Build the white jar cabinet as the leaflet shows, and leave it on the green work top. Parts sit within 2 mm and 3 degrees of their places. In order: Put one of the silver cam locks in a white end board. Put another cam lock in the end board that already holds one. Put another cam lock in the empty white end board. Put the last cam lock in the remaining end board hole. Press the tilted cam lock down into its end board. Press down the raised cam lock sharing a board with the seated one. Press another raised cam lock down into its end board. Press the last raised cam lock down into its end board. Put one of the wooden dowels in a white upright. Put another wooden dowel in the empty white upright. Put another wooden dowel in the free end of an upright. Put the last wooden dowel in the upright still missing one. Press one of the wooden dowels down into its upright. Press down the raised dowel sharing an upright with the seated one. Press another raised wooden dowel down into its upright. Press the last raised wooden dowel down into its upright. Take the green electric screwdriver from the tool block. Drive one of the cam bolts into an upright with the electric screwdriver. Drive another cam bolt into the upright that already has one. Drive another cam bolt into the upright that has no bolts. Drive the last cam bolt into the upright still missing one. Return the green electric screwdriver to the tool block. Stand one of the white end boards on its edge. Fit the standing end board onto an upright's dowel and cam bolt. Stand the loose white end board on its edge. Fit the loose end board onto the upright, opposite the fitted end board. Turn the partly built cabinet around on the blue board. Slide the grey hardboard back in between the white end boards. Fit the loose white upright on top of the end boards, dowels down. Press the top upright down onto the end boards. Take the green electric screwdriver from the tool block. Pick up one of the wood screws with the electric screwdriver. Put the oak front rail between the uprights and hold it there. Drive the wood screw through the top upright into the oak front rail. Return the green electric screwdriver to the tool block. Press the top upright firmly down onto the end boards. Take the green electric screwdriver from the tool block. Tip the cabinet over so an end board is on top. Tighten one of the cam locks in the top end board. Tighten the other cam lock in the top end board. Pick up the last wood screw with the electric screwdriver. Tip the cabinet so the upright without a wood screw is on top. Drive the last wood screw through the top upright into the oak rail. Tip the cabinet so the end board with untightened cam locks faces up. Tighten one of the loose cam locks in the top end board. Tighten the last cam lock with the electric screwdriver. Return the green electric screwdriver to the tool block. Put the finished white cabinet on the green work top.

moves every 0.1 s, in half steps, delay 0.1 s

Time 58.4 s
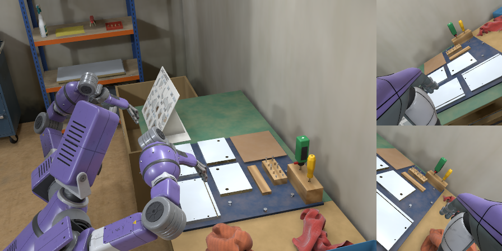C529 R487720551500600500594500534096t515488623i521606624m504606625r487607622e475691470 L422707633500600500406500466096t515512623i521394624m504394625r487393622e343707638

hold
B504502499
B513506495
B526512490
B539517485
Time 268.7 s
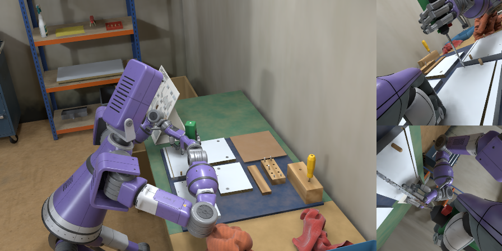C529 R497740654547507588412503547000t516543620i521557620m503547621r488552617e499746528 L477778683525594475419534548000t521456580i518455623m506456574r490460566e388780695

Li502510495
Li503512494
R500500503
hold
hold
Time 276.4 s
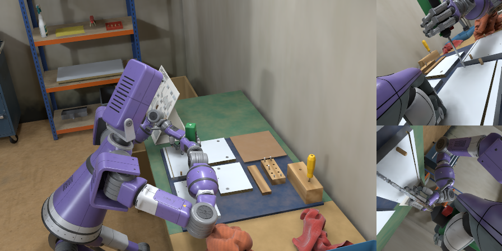C529 R496743654546508589411503546000t514543620i520556620m504548622r488552618e499747528 L478778684525594475419534548000t521456580i519456623m506456574r490460566e388780695

Rt508537476m501493496r501500501
R503520500
Li501511495
R503520500r500497499
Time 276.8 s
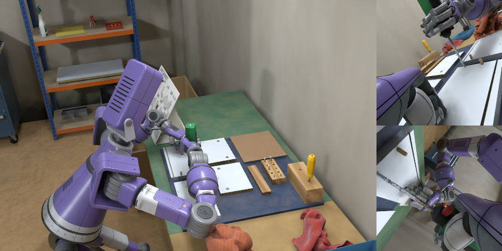C529 R496744654546508589411503546000t515544620i520556620m503548621r488553619e499747528 L478778684525594475419534548000t521456580i519456623m506456574r490460566e388780695

hold
R503520500 Li501509495
hold
R503520500 Li501508496
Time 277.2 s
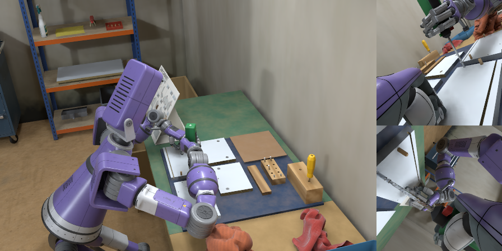C529 R496744654546508589411503546000t515544620i520556620m503548621r488553619e499747528 L477778683525594475419534548000t521456580i519456623m506456574r490460566e388780695

R503522500 Li500510495
Li500509496
Li499505497
R503522500
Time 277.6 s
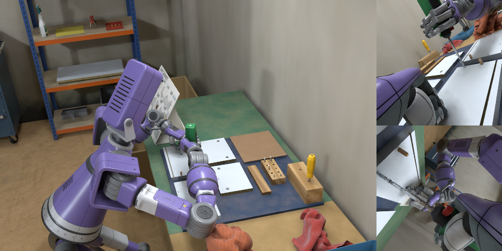C529 R496744654546508589411503546000t514544620i519556620m503548621r488553619e499747528 L477778683524594475419534548000t521456580i519459622m506456574r490460566e388780695

Li500504498
Li499506496
R504522498 Li497502498
Li498501499
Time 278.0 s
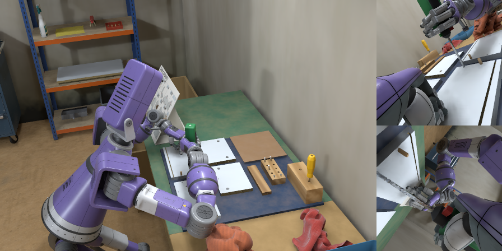C529 R496744654545508589411503545000t514544620i519556620m503548621r488553619e499747528 L477778683524594475419534549000t521458581i519459622m506456574r490460566e387780695

Li499501499
Li499503499
Li499502499
hold
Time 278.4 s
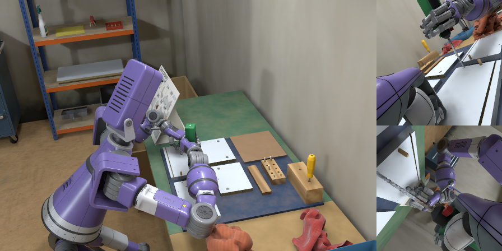C529 R496744654545507589411503545000t514544620i519556620m503548621r488553619e499747528 L477778683524594475419534548000t521456580i518458622m506456574r490460566e388780695

hold
R506510499 Li498500499
R506496499
R503478500 Li498499500
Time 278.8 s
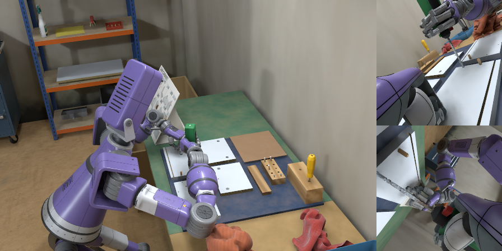C529 R496744654545508589411503545000t514544620i519556620m503548621r488553619e499747528 L477778683524594475419534548000t521457581i518458622m506456574r490460566e387780695

R506462499 L503512503
R520444501502506501500 L503498503i497498500
R542440503502510501500 L503480503i497498500
R571458504502518501500 L504460501i497498500
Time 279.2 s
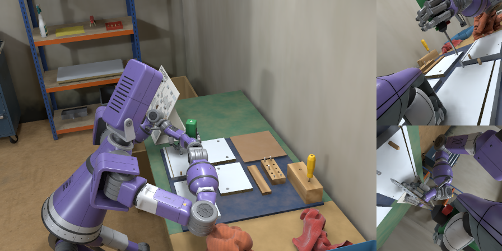C529 R498737654547507588412503547000t517544620i520557620m503547621r488552619e500744529 L477778684523594475419533548000t521457581i518457623m506456574r490460566e388780696

R597482502500524500500t505536477r501498500 L502446501i499499500
R611498500500526500500e505488507 L502430504502498501500i500499500
R615500501500526500500 L505414509502496501500
R614500503500528500500 L510408516502494504500
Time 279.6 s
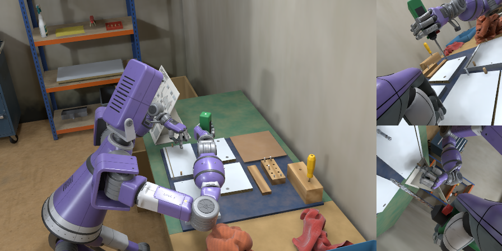C529 R516731655560507580420503560000t517544620i520557620m503547621r488553620e501741530 L477767684523594476419532548000t521457581i518456623m506456574r490460566e391775702

R613500505500528500500 L515414525505492507500
R614502503499528502500t504536477 L527432540508486512500
R614500503499526502500 L535456552511482515500
R616498504500528500500 L533478551511484515500
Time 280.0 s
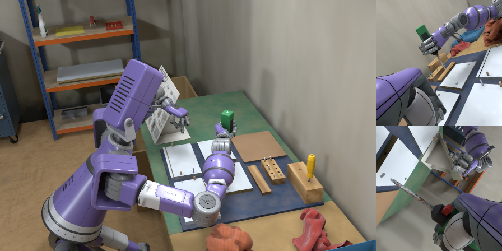C529 R538732655572507569431502573000t517544620i520557620m503547621r488553620e503740536 L480751688520596479415528545000t521457581i518456623m506456574r490460566e398760715

R613498505500528500500 L525494539508488509500
R613498505500528500500 L513500521505492504500
R610500505498526499500 L504500508
R596510503498522499500 L499500502500500500500
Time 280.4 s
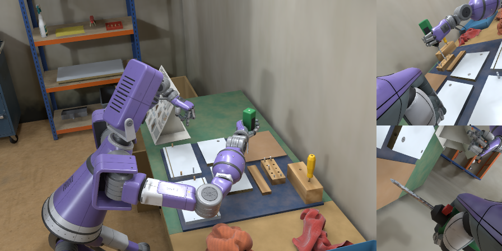C529 R565731655586507551449502586000t516544620i520557620m503547621r488553620e505739545 L486747698513598488409517537000t521457581i518456623m506456574r490460566e400748721

R573518503500518500500
R543526501
R514530501t503535477
R501522498
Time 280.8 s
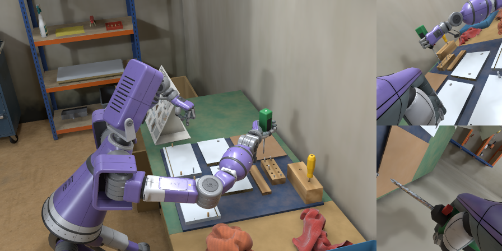C529 R581734655591507540459502591000t516544620i520557620m503547621r488553620e505737554 L486747698513598488409517537000t521457581i518456623m506456574r490460566e400748721

R500508500
hold
R499498502499500502500
hold
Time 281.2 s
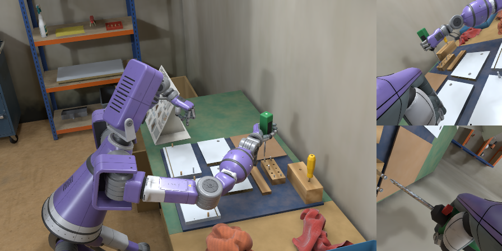C529 R581738655591506540460502591000t516544620i520557620m503547621r488553620e505738554 L486747698513598488409517537000t521457581i518456623m506456574r490460566e400748720

hold
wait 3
R498498499
hold
L500500500
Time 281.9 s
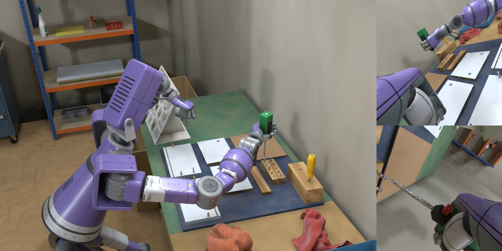C529 R581738655591507540460503591000t516544620i520557620m503547621r488553620e505738554 L486747698513598488409517537000t521457581i518456623m506456574r490460566e400748720

hold
hold
R498500493504500498500t502535478m502494498r500497499
R494500485511500496500
R492500481514500493500
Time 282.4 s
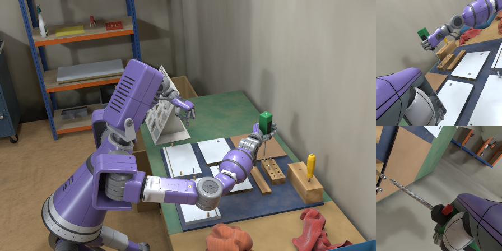C529 R581738655591506540460502592000t516544620i520557620m503548621r488553620e505739553 L486747698513598488409517537000t521457581i518456623m506456574r490460566e400748720

R492500481515500491500
R492500481516502493500
R491500482516502493500
R491500482514500493500
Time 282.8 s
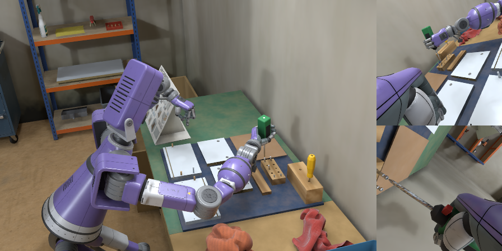C529 R580737651592496540460494591000t516544620i520557620m505548622r488553620e504745549 L486747698513598488409517537000t521457581i518456623m506456574r490460566e400748720

R494498485511500493500
R498498490508500496500
hold
R500498500i500485495m500492496r501496498
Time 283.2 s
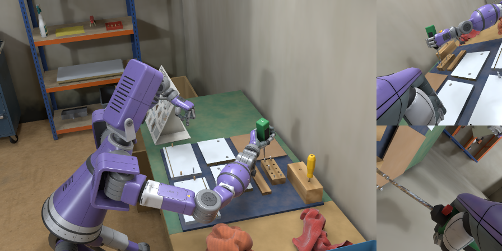C529 R578737648591488539460488591000t516544620i520557620m505548622r488553620e503746545 L486747698513598488409517537000t521457581i518456623m506456574r490460566e400748720

hold
hold
hold
R498500499
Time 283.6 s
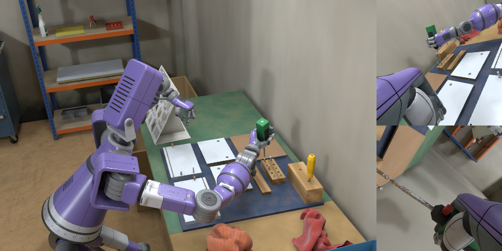C529 R578737648591488539460488591000t515544620i520557620m503548621r488552619e503746545 L486747698513598488409517537000t521457581i518456623m506456574r490460566e400748720

R497504500i500484494r500498500
R499510502
R502512504
R503510503
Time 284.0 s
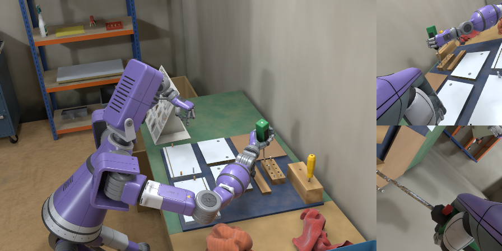C529 R578739648591488539460487591000t515544620i519557620m503548621r488552619e503747545 L486747698513598488409517537000t521457581i518456623m506456574r490460566e400748720

R502510501
hold
hold
hold
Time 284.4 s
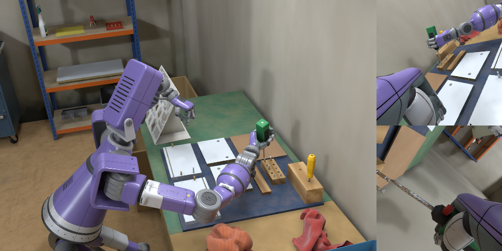C529 R578739648591488539460487591000t515544620i519557620m503548621r488552619e503746545 L486747698513598488409517537000t521457581i518456623m506456574r490460566e400748720

R500502500t502534479i501484494
R502496501497500500500
R504494508493500502500
R507494516487500503500
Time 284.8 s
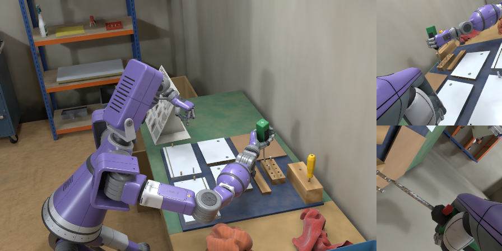C529 R578739648591490539460488591000t514544620i518557620m503548621r488552619e503746545 L486747698513598488409517537000t521457581i518456623m506456574r490460566e400748720

R508496522482500506500
R511496525481502508500 L500500500
R510498526482500509500
R511498525482500509500
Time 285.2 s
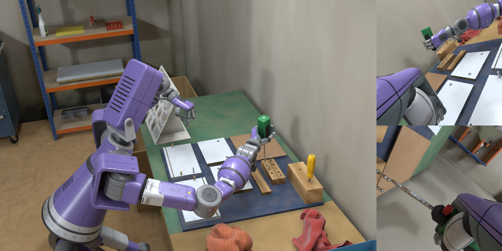C529 R580738653592498540460498592000t514544620i518557620m503548621r488552619e504745550 L486747698513598488409517537000t521457581i518456623m506456574r490460566e400748721

R512492520484500507500
R506488518486500507500
R504480508
R500476503
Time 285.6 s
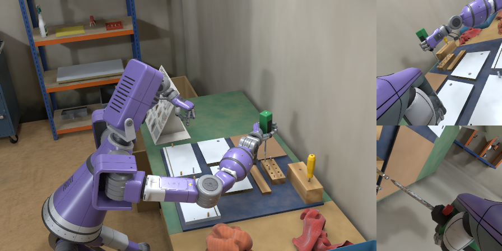C529 R582737657592506539460506592000t514544620i518557620m503548621r488552619e505738556 L486747698513598488409517537000t521457581i518456623m506456574r490460566e400748721

R500480500
hold
hold
hold
R500506500
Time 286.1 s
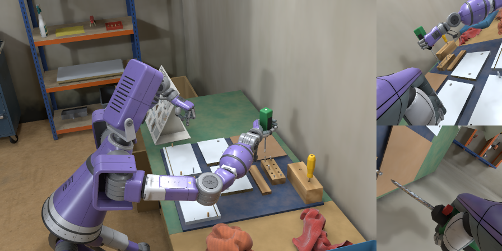C529 R582734657592506539460506592000t514544620i518557620m503548621r488552619e506736557 L486747698513598488409517537000t521457581i518456623m506456574r490460566e400748721

R503512500
R503516500
R500514500
hold
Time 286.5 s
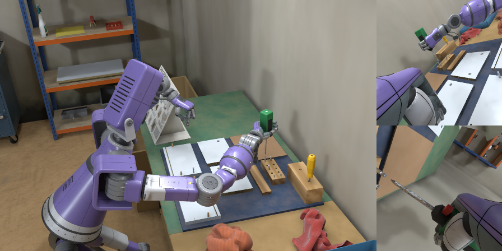C529 R582737657592506539460505592000t514544620i518557620m503548621r488552619e505737557 L486747698513598488409517537000t521457581i518456623m506456574r490460566e400748721

R500502500
hold
hold
R500500500
R500504497
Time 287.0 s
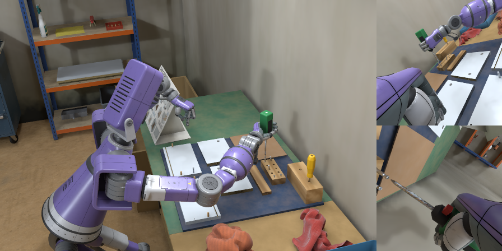C529 R582738658592506539460505592000t514544620i518557620m503548621r488552619e505738557 L486747698513598488409517537000t521457581i518456623m506456574r490460566e400748721

R500508497
R501510498
R500510500
R499512502
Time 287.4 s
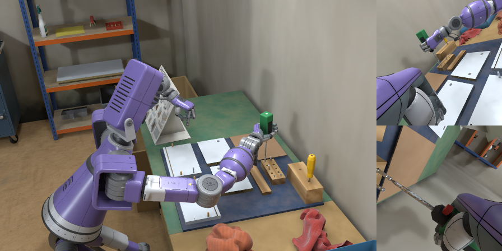C529 R582739657592506539460505592000t514544620i518557620m503548621r488552619e505739557 L486747698513598488409517537000t521457581i518456623m506456574r490460566e400748721

Rt501534480i502483494m502492496
R500508500
hold
R501506498t502535479i500486495
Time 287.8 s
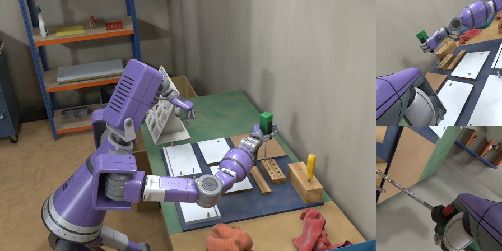C529 R582740657592507540460505592000t514543620i520556620m503548621r488553619e505739557 L486747698513598488409517537000t521457581i518456623m506456574r490460566e400748720

R500494500
R502482501
R503470500
R500468500
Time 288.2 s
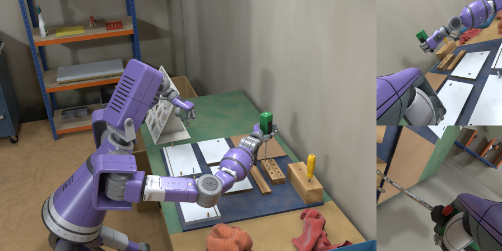C529 R582739657592507539460505592000t514544620i521556620m503548621r488553620e505738557 L486747698513598488409517537000t521457581i518456623m506456574r490460566e400748721

R498480499
hold
hold
hold
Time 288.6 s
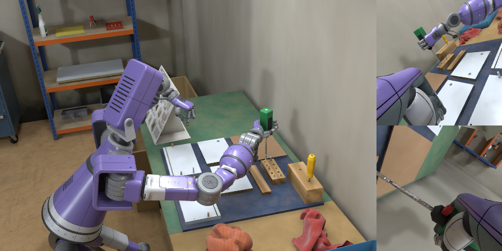C529 R582735657592507539460506592000t514544620i521556620m503548621r488553620e506736557 L486747698513598488409517537000t521457581i518456623m506456574r490460566e400748721

R500472500 L484516484497508497500
R500448500 L467534468495518493500
R497442500 L451550452492528491500
R493458502 L442558445490532490500
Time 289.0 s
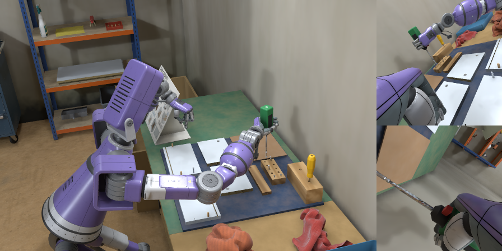C529 R583729657592506539460505592000t514544620i521556620m503548621r488553620e506734557 L483750695514598485411519542000t521457581i518456623m506456574r490460566e399754718

R482472509499496502500 L440564441489536491500
R468484517499492502500e501490496 L442564442489534491500
R442494533502486501500e501496493 L450570451491528492500
R420498543502480501500 L462574464494520495500
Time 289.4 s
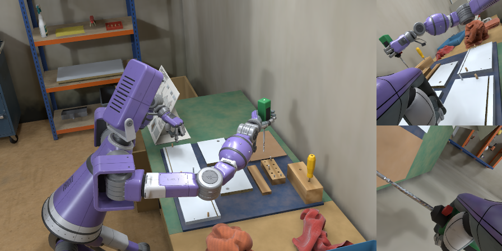C529 R579723659590507542458506590000t514544620i521556620m503548621r488553620e506731557 L471763683517595475425529560000t521457581i518456623m506456574r490460566e392772705

R410498550499476502500 L480560481497512497500
R406500552499476502500 L492546491
R403500555500476503500 L498536499
R404500553502476501500t503534479r500496498 L500530500
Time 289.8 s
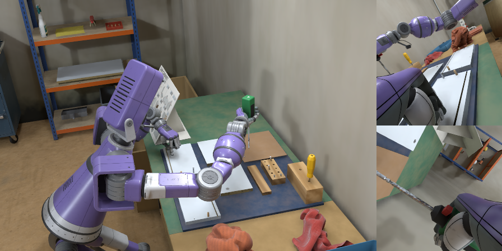C529 R561723670583507555444505583000t514544620i521556620m503548621r488553620e506731557 L466776678517594470433533566000t521457581i518456623m506456574r490460566e386780694

R406498552500476500500 L500518500
R404500553499476502500
R410500553500476503500r501498500 Li500498501
R409500554500476503500
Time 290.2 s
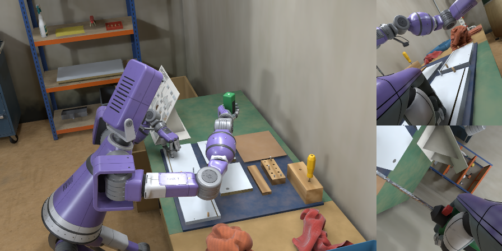C529 R540723681572507569431505572000t514544620i521556620m503548621r488552619e506733561 L466778678518594470433534566000t521457581i518456623m506456574r490460566e385781693

R407500553500476503500 Li499497501
R406498555499476502500e493496541 Li499496501
R407498553500476500500e491494542 Li499495501
R409498554500476500500
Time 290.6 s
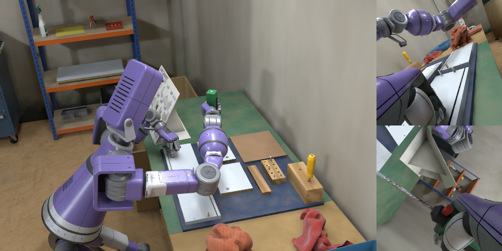C529 R520723693559507580420504559000t514544620i521556620m503548621r488553620e504734569 L466778678518594470433534566000t521456581i518455623m506456574r490460566e385781693

R406500555500476503500e485496553 Li499496501
R409500554500476503500e486482548
R407500553499476502500e485472550 Li499495502
R410506553499476502500e480480556
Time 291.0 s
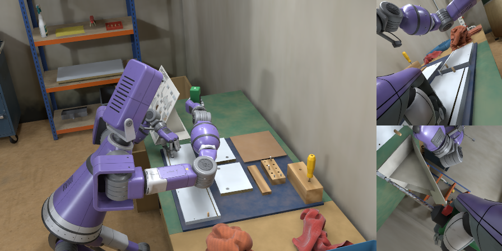C529 R500723704545507589411503545000t514544620i521556620m503548621r488553620e502732579 L466778678518594470433534566000t521457580i518455623m506456574r490460566e385781693

R428528544500482500500e480500543 Li499493502
R446554534500486500500e482520532 Li498492502
R472562518t503534479m502492495r500496498e488528518
R488554508499496502500e491532508
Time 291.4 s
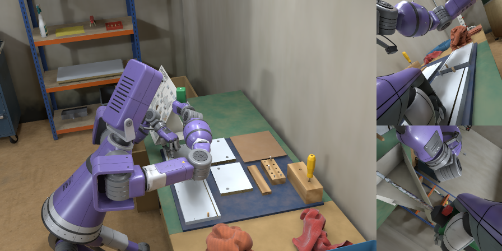C529 R485727713533507594406503533000t514544620i521556620m503548621r488553620e498732589 L465778678518594470433534566000t521456580i518454624m506456574r490460566e385781693

R499546502 Li498491502
R500538500m500493496r500498499
R503522500
Li498490503
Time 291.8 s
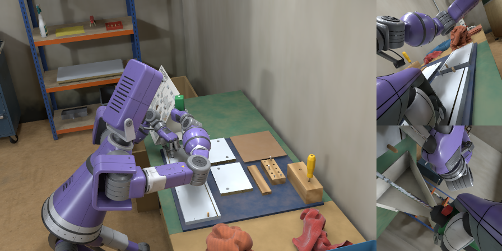C529 R482738715531507595405503530000t515544620i521556620m505548621r488553619e496739589 L465778678518594470433534566000t521456580i518454624m506456574r490460566e385781693

R502500501
hold
Li498489503
hold
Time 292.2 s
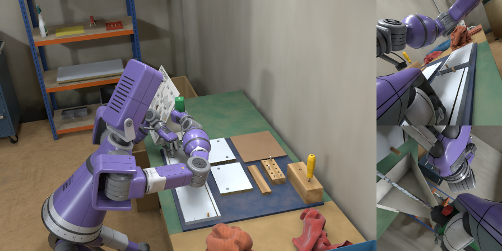C529 R482740715530507595405503530000t515544620i521556620m503547620r488552618e496740589 L465778678518594470433534566000t521456580i517454624m506456574r490460566e385781693

R503500500
R506500499
hold
Li498489503
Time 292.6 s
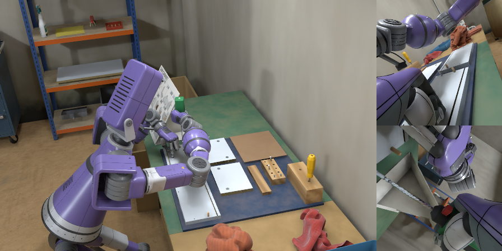C529 R482740715530507595405503530000t515544620i521556620m503547620r488553619e496740589 L465778678518594470433534566000t521456580i517453624m506456574r490460566e385781693

hold
hold
R503502500
R504504498t503534479i499485494m502493497r500499500
